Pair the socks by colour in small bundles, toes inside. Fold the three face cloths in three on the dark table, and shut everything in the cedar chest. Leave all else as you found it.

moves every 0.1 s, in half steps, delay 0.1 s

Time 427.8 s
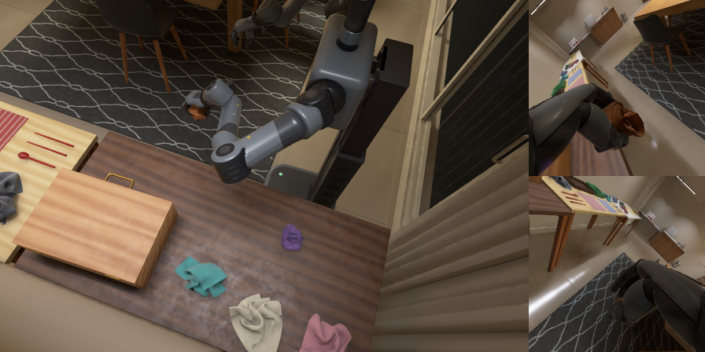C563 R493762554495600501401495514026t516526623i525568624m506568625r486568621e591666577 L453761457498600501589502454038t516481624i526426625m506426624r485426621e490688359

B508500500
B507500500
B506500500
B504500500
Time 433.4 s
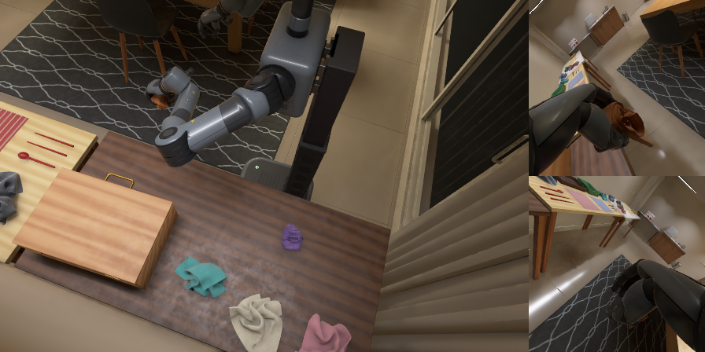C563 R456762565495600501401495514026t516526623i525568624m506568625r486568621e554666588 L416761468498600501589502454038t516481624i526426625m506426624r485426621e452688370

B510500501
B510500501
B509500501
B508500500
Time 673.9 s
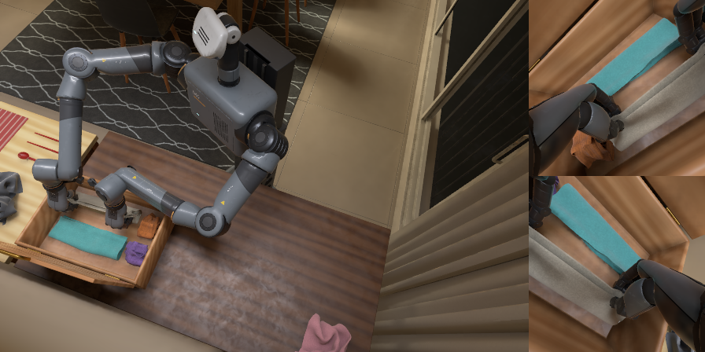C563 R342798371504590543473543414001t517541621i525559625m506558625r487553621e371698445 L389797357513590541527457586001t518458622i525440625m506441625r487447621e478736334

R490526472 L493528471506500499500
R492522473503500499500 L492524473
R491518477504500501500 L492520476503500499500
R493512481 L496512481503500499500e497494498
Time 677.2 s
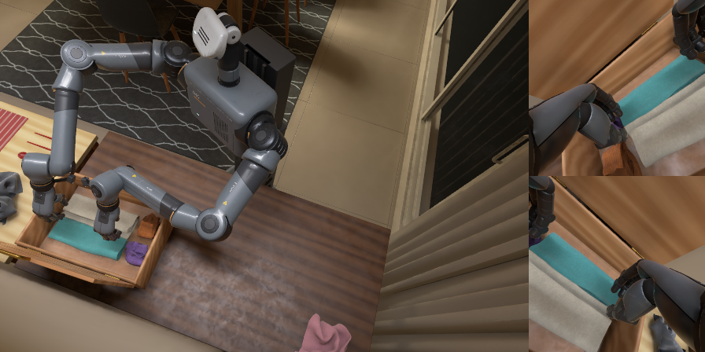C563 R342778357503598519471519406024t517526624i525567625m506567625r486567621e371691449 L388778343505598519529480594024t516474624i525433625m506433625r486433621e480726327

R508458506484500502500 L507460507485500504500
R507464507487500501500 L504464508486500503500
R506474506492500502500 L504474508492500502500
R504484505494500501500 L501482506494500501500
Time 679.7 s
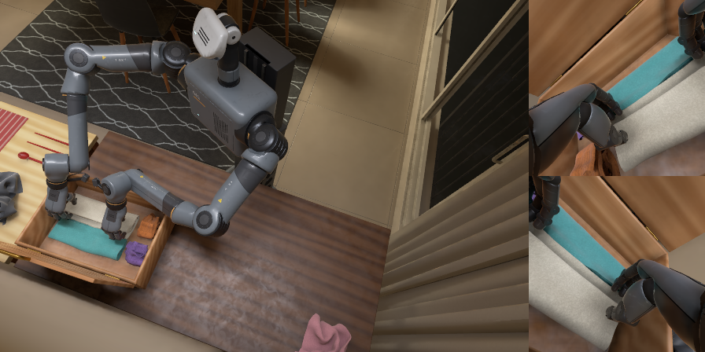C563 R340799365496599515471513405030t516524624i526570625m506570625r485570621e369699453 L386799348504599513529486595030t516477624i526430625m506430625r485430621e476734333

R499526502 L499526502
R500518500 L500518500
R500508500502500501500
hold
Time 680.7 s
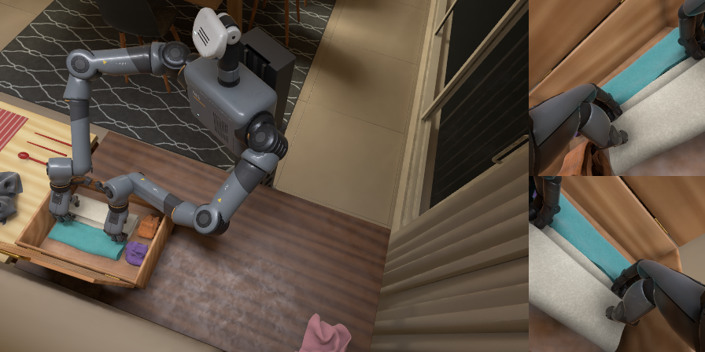C563 R340804365496599516471514405030t516524624i526569625m506570625r485570621e369703452 L386804348504599513529487595030t516477624i526430625m506430625r485430621e476736335

L500502500
hold
hold
Rt500503500i500497500m500497500r500497500 Lt501496500i500503500m500503500r500503500
Rt501508498i500495499m500498499r501493500 Lt501491498i500505499m500503499r501507500
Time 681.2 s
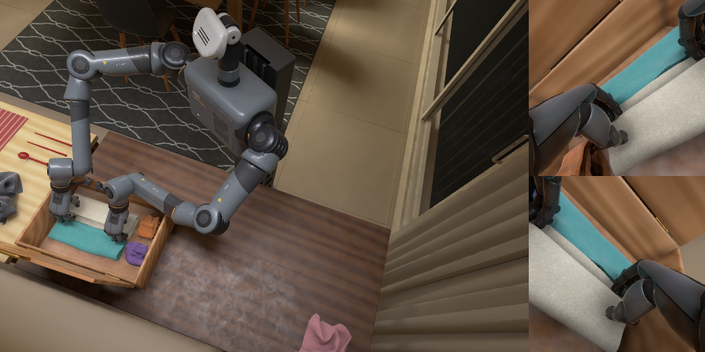C563 R340804365496599516471514405029t516524624i526569625m506569625r485570621e369703452 L386804348504599513529487595029t516476624i526431625m506430625r485431621e476736335

R501500498t501516497i499492498m500496499 L501500498t502483496i499509498m500505499
Rt502517495i499491497m500496498r500495500 Lt502481495i499510497m500505498r500505500
Rt501511497i500495498m500497499 Lt501489497i500506498
R500500500t501507498i500496499m500497499r500498500 Lt500493498i500504499m500503499r500502500
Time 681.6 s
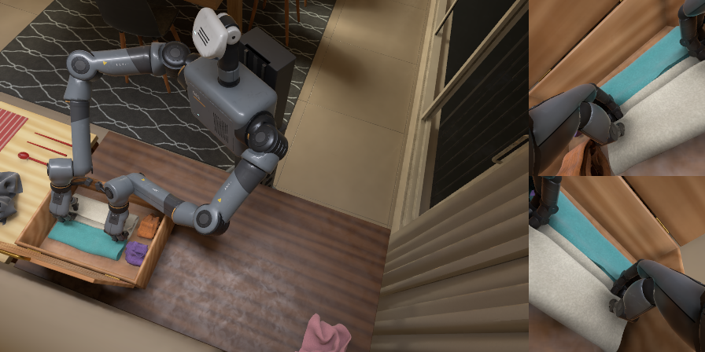C563 R340804365496599516471514405007t518540620i525560623m506565623r486563621e369703452 L386804348504599513529487595006t518460620i525440623m506435623r486437621e476736335

Rt500506498i500496499m500497500r500498500 Lt500494498i500504499m500503500r500502500
Rt501510496i499493498m500496499 Lt501492497i499507498m500504499
R499500497t502517493i499489497m500494499r500498500 L499500497t502484493i499512496m500506498r500502500
Rt502517492i499488496 Lt502483493i499513496m500506498r500502500
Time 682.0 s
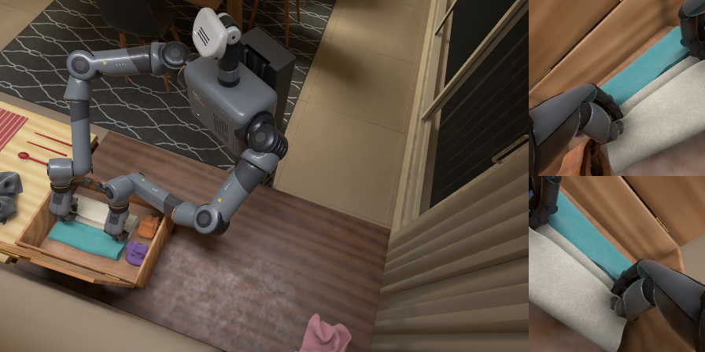C563 R340804365496599516471514405001t518542620i525559623m506561622r486561621e369703452 L386804348504599513529487595002t518458620i525440623m506438623r486439621e476736335

Rt503518492i499487496m500495499r500497500 Lt503482492
Rt503519491i499486495m500495498 Lt503481491i499515494m500506498r500502500
R499500497i499485495r500497500 L499500497t503480491i499516494m500507498r500502500
Rt503520490i499484494m500494498 Lr500502500
Rr500498500 Lt503480490i499517494r500502500
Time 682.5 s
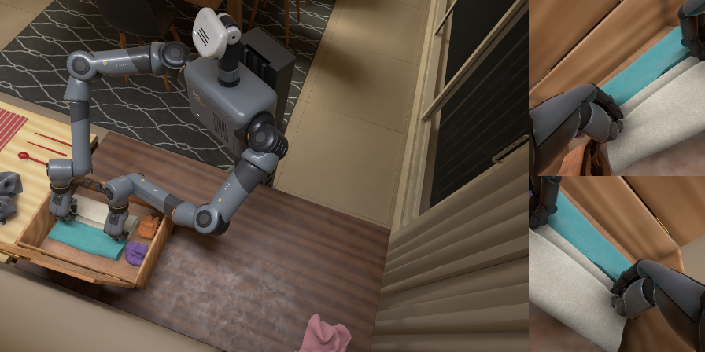C563 R340804364496599516471514405000t518544620i525559623m506559622r486558621e369703451 L386804347504599513529487595001t517457620i525440624m506440623r486442621e476736335

Lt503479490m500508497
Rt503521490i499484494m500494498 Lr500502500
Rr500499500 Li499518493
Ri499483494 Lt503478489m500508497
Rt503522489m500493497r500498500
Ri499482493 Lr500501500
R500496500503500499500 L500496500503500499500m500508497
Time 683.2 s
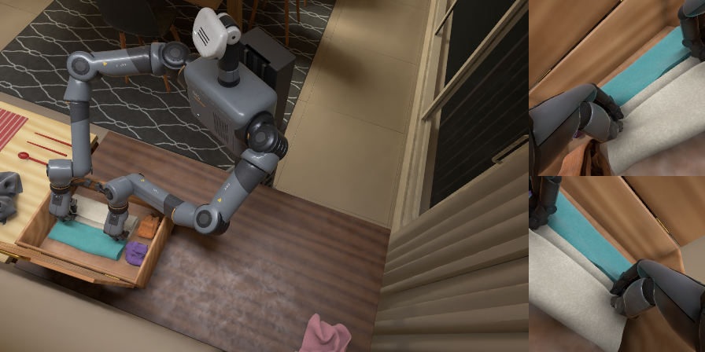C563 R340804364496599516471514405000t517543621i525558624m506557623r487554621e370703451 L386804347504599513529487595000t517457621i525440624m506441624r487445621e476736335

R499492497506500499500t503523489 L499494497506500499500
R497490493508500498500e504486476 L497490493509500497500e499488494
R497490491509500497500e506486473 L497488491511500495500t503477489i498519493m500508496
R496490488512500496500m500492497r500499500e507492464 L496490488512500496500
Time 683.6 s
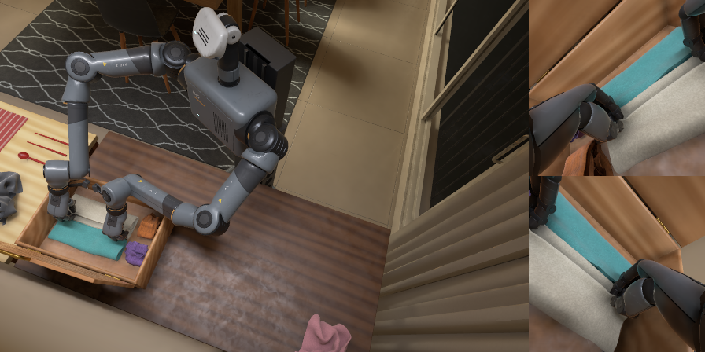C563 R339802363497598521471519406000t517544621i525559624m506557623r487554621e370701447 L386802346506598519529480594000t517458621i525441624m506441624r487446621e476734334

R496494488515500496500 L496496488515500496500
R496496485515500496500t503523488i498481492 L497498486515500496500t504476488m500509496r500501500
R496500485515500496500 L497498486514500497500
R497500483512500496500 L497500486512500496500
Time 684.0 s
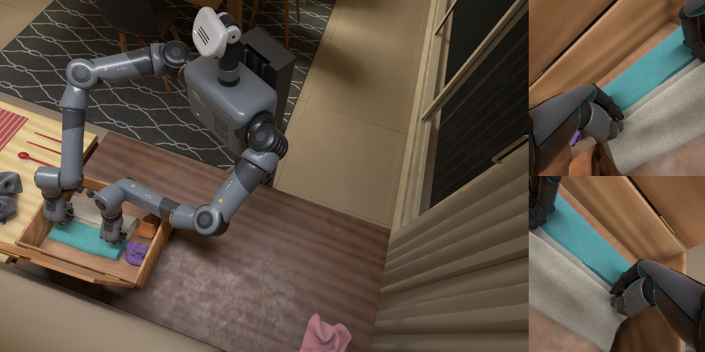C563 R339802360501595532472531409000t517544621i525558624m506557623r487553621e373702439 L385801344509595529528469591000t517458621i525441625m506442624r487447621e477734333

R497500486511500498500 L496502488511500495500i498519492
R498500489508500498500 L497500491508500496500t504475488
R499500494506500499500 L498500496506500499500
R499500497503500499500 L499500497
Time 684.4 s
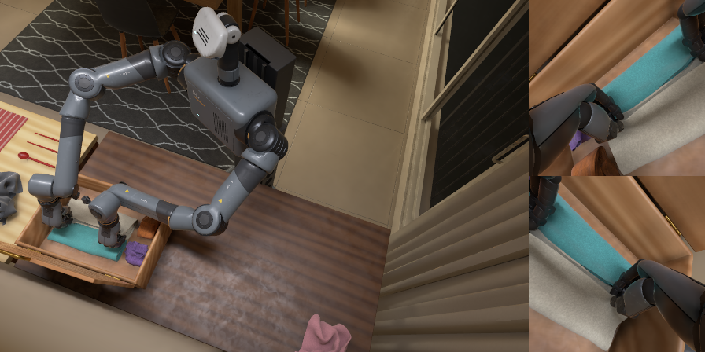C563 R338802358503593538472537411000t517543621i525558624m506557623r487553621e375705434 L384802342511593535527463589000t517458621i525441625m506442624r487447621e476733334

Lm500509496r500501500
hold
hold
R501498503t503521490i499483493m500493497 L501498503t503478490i499518493m500508497r500499500
R501496503t501509496i499491497m500498499r500504500 L502496504t502490496i499510496m500504498r500496500
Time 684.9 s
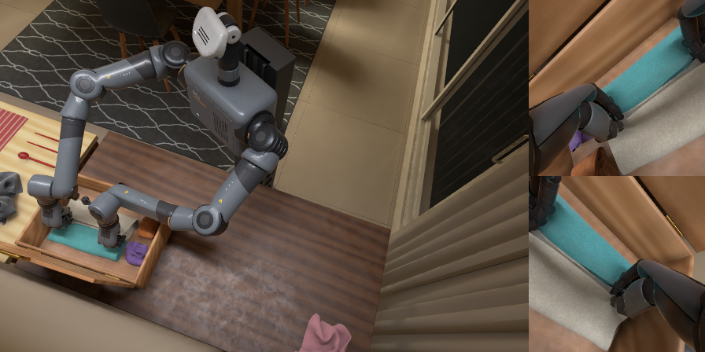C563 R338802358503592538473537411000t517543621i525558624m506557623r487553621e375705434 L384802342511593536527463589000t517458622i525441625m506442624r487447621e476733334

R501496503t500494501i500500499m500503500r499508500 L502496504t500505501i500501499m500499500r499492500
R502496504t499490502i500502500m500503501 L502496504t500508502i500499500m500498500
R501496506t499486502i501505500m500507501r499507500 L502496504t500513502i500495500m500495500r499493500
R501496506t500490502m500504501r500503500 L501496503t500509501i500496500m500497500r500497500
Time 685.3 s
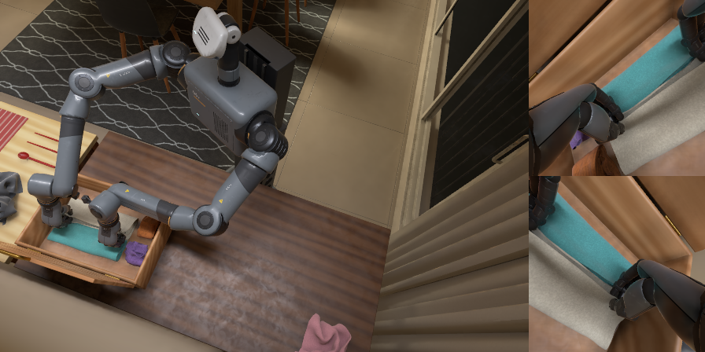C563 R338801359502592538473537411007t517536623i525559624m506560624r486560621e375704434 L385801343511593536527463589007t517464623i525441625m506440624r486440621e476733333

R501494503t500493500i501506500m500506500r500505500 L499496504t500508500i501494500m500494500r499494500
R501494503t500497500m500503500 L499494504t500503500m500496500
R499492497i500502500 L500492500
R498488489 L499488494
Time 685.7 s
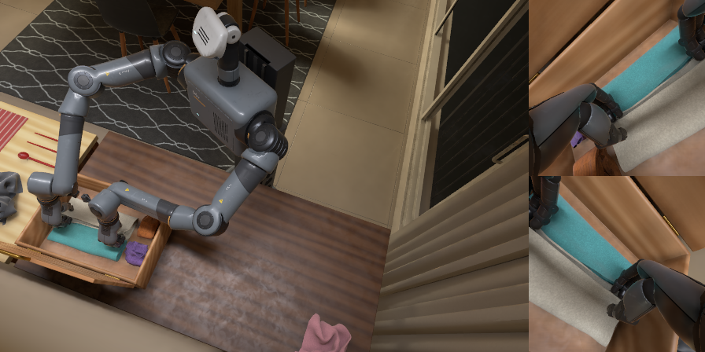C563 R338800360502592538472537411022t517528623i525566624m506566624r486566621e374703435 L385799343511593536527463589022t517472624i525434625m506434625r486434621e476733333

R496478481497500501500 L498480489497500501500
R495472479494500501500 L497474486494500501500
R500464486492500502500 L500466490492500502500
R507460493489500502500e493466522 L506460494488500504500
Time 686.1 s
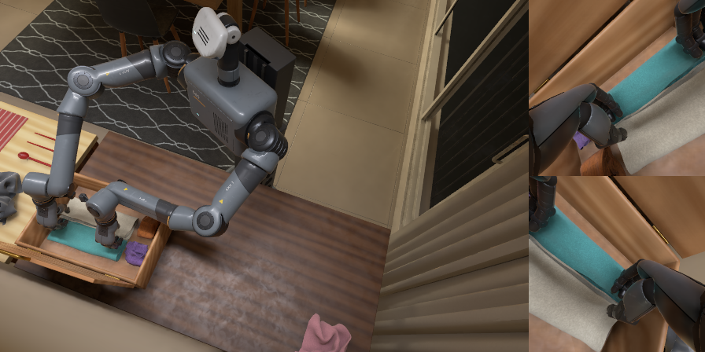C563 R338794355502594534472534410022t517527623i525566624m506566624r486566621e374701435 L384794341510594532527466590022t517472624i525434625m506433625r486433621e476731332

R512456496483500503500e490456532 L511454498484500506500
R517454497480502501500 L514454497484500506500
R518454498481502499500 L514456497484500506500e508480484
R516456498483500500500 L512456501485500504500e507476486
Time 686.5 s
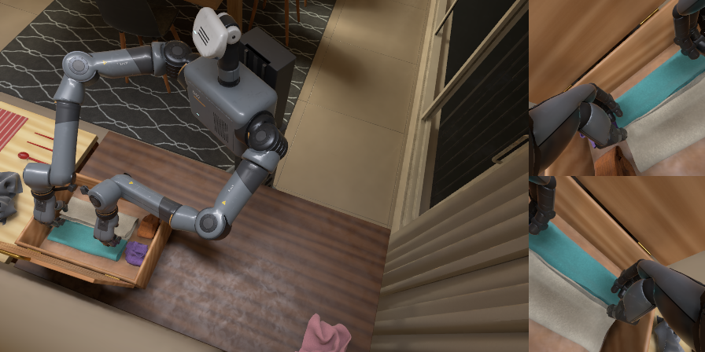C563 R341784354501598522471521407022t517527623i525566624m506566624r486566621e372693443 L387785340506598520529479593022t517472624i525434625m506433625r486433621e479727328

R514458505486500500500 L511456505486500503500
R513458509487500501500 L512458508486500503500
R515458513487500501500 L513458513488500504500
R518458517487500501500 L515458517489500502500
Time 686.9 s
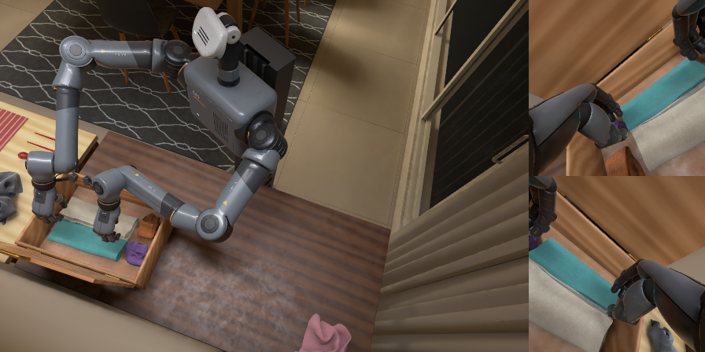C563 R344775355500599511471511405022t517527623i525566624m506566624r486566621e371687452 L389775341503599510529489595022t517472624i525434625m506433625r486433621e480724326

R517462518490502500500 L514460519491500503500
R512468518491500499500 L509466518492500502500
R508476513493500500500 L507476514494500501500
R506484509 L505484511497500501500
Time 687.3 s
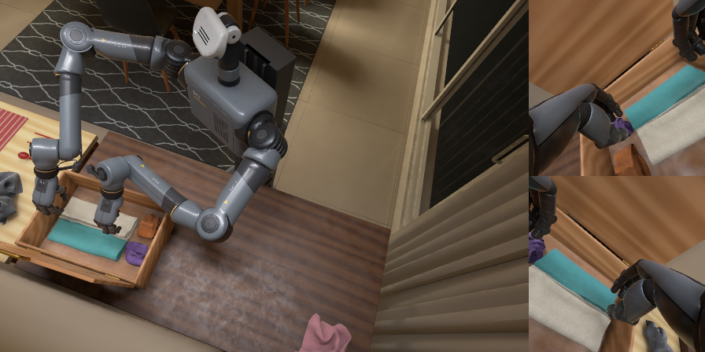C563 R346768358499600504471504404022t517527623i525566624m506566624r486566621e371684460 L391768344501600504529496596022t517472624i525434625m506433625r486433621e480722326

hold
R500498500
R500500500
hold
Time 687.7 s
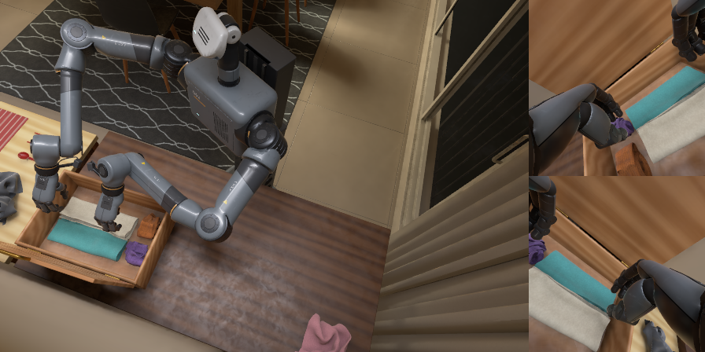C563 R347767359499600504470504405022t517527623i525566624m506566624r486566621e371683462 L392767345501600504529496596022t517472624i525434625m506433625r486433621e480721326

R501500503t500497500i500503500m500503500r500503500 Lt500502500i500498500m500498500r500498500
R507500507t500494500i501506500m500506500r499506500 L506498494500504500500t500504500i500496500m500496500r500496500
R516498516498502499500 L513500487498506499500m500497500
R525498527498504499500e503490531 L523500477497508501500e529490479
R533498537500506500500 L529502471499512502500
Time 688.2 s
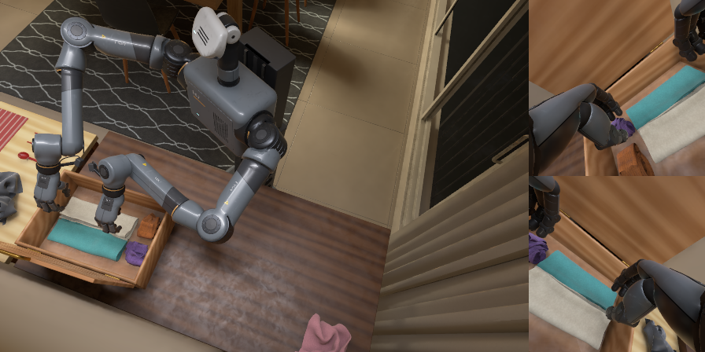C563 R349767361500600503469503405033t516522623i526571624m506571624r485571621e371682466 L393767343501600503532497595029t517476624i526430625m506430625r485430621e483720323

R540496544499508502500 L533502465499516502500
R545496547497508501500 L536502461500516500500
R547496549497508498500 L538502461498516499500
R544498549498508499500 L537502462497516501500
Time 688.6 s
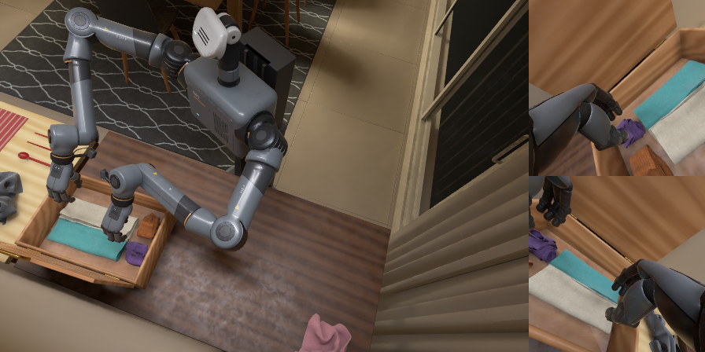C563 R356766370499600502465501406034t516522623i526572624m506572624r485572621e372682475 L400767336501600502541498591030t517476624i526430625m506430625r485429621e492720319

R544496549498506499500 L536502461499516502500
R544496546498506499500 L536500461499516502500e563480482
R541498542498506499500 L535502463500514500500e558482486
R536498539501506498500 L530502470500512500500e549490492
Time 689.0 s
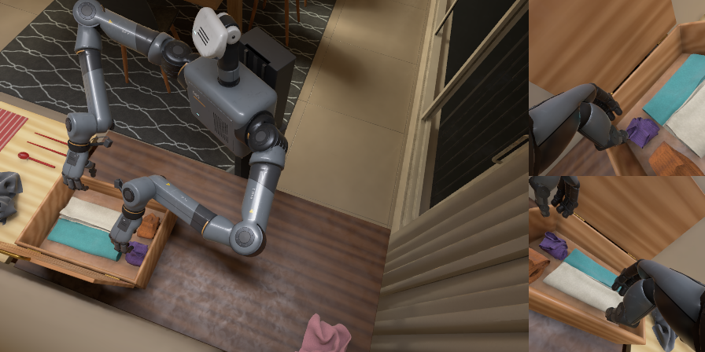C563 R367765381499600500459499409034t516522623i526572624m506572624r485572621e376683489 L409768327500600500553500585030t517476624i526430625m506430625r485429621e509716314

R526500530501504498500 L522502478500510500500e537494496
R517500518500504500500 L513500485499506502500e524492497
L506500492
R502500501 L502500497500502500500
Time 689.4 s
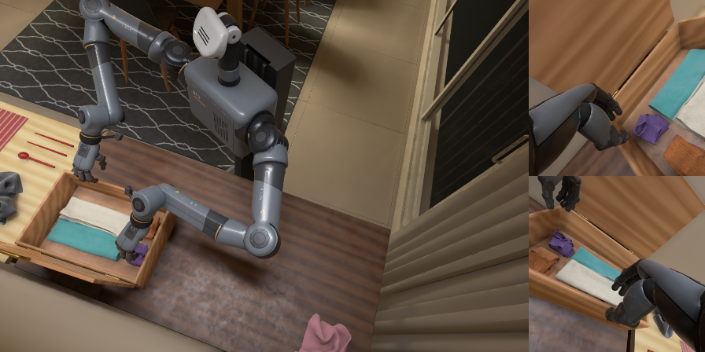C563 R372765387499600500456500410034t516522623i526572624m506572624r485572621e378683493 L413768323500600500558500581030t517476624i526430625m506430625r485429621e514715313

hold
hold
hold
B500500504
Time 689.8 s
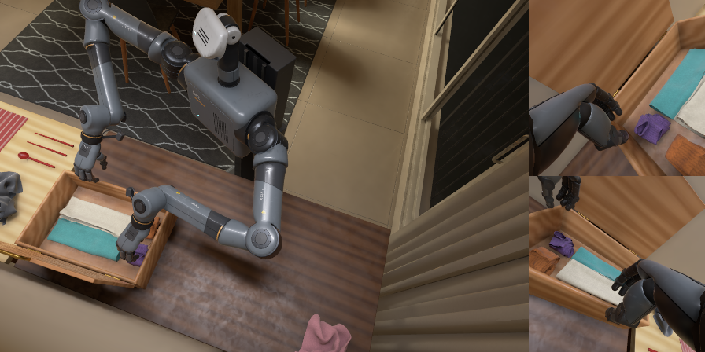C563 R372765387499600500456500410034t516522623i526572624m506572624r485572621e378683494 L413768323500600500559500581030t517476624i526430625m506430625r485429621e515715313

B500500512
B500500523
B500500533
R502498497 B500500541
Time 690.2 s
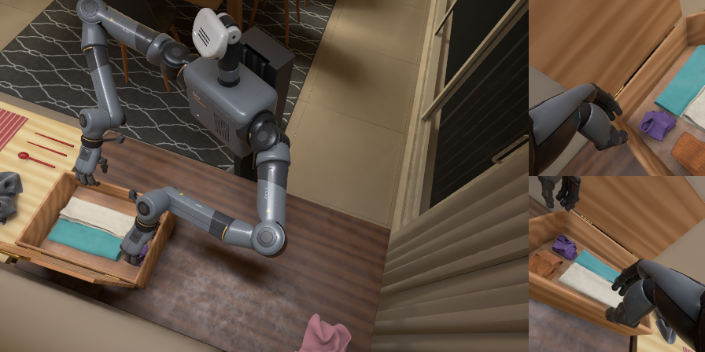C563 R375765380500600500461500408034t516522623i526572624m506572624r485572621e375683487 L420768318500600500554500584030t517476624i526430625m506430625r485429621e522715315

L504500498500498500500 B500500548
R501500498500498500500 B500500554
B500500560
B500500566
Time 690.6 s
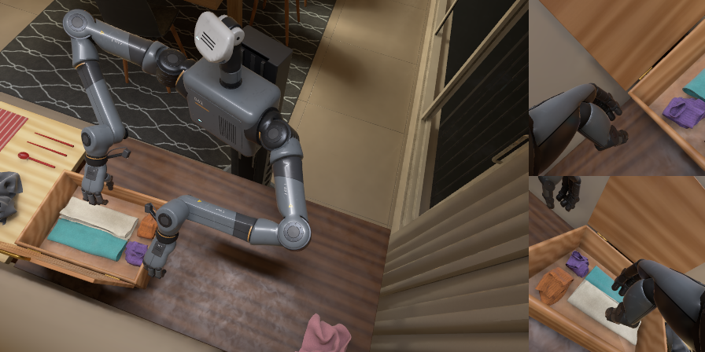C563 R385765364500600500475500403034t516522623i526572624m506572624r485572621e370683473 L438768309500600500542500591030t517476624i526430625m506430625r485429621e536715318

B500500572
R503498499 B500500576
L503500499 B500500579
B500500582
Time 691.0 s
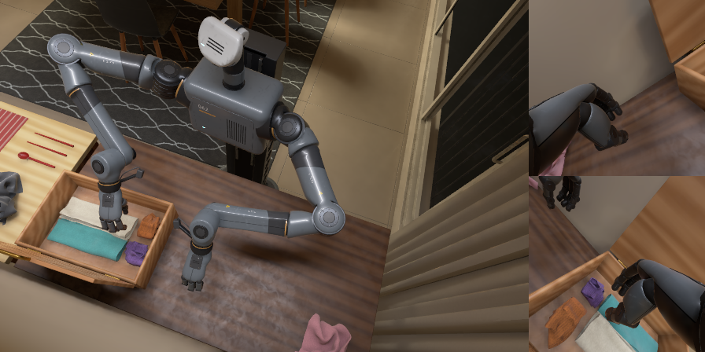C563 R407764339500600500499500400034t516522623i526572624m506572624r485572621e366683438 L472768299500600500518500598030t517476624i526430625m506430625r485429621e567715334

B500500583
R500500500 B500500583
B500500581
B500500580
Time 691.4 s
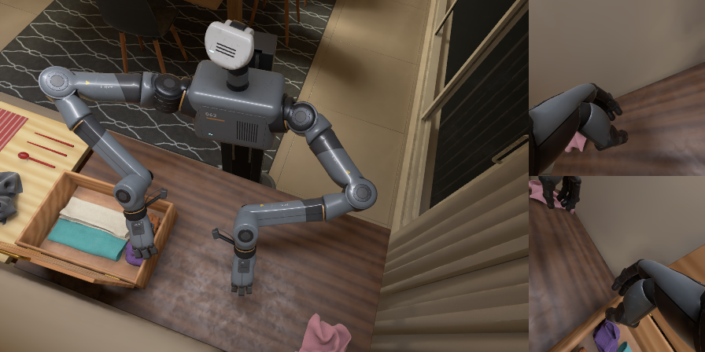C563 R435764320500600500524500403034t516522623i526572624m506572624r485572621e371683406 L507768297500600500493500600030t517476624i526430625m506430625r485429621e591715355

B500500578
B500500573
B500500568
B500500562
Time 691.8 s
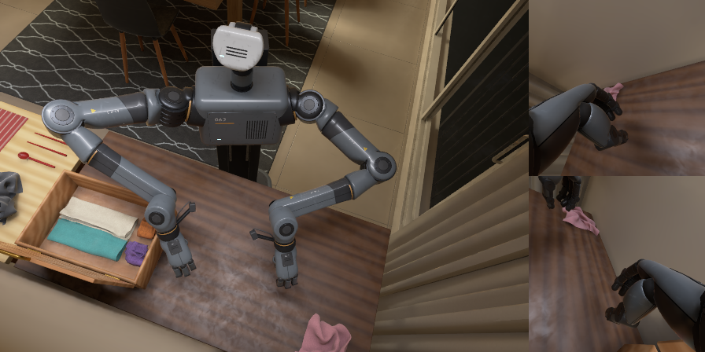C563 R463764310500600500545500411034t516522623i526572624m506572624r485572621e381683379 L539768303500600500471500596030t517476624i526430625m506430625r485429621e608715378

B500500555
L497498501 B500500548
R497500501 B500500540
B500500532
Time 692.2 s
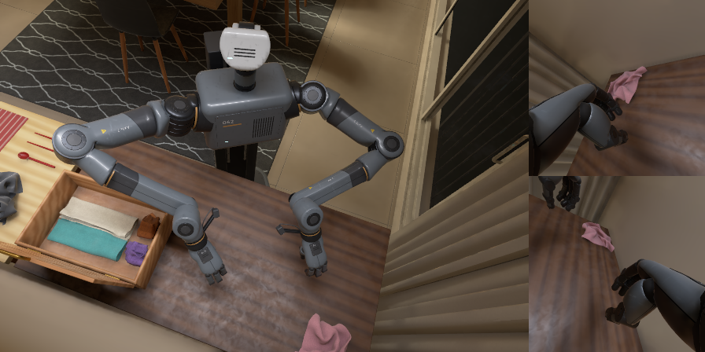C563 R481764307500600500557500418034t516522623i526572624m506572624r485572621e390683366 L557768311500600500458500591030t517476624i526430625m506430625r485429621e614715392

R497500501 L498500499 B500500523
B500500515
R497500501 L497500498
hold
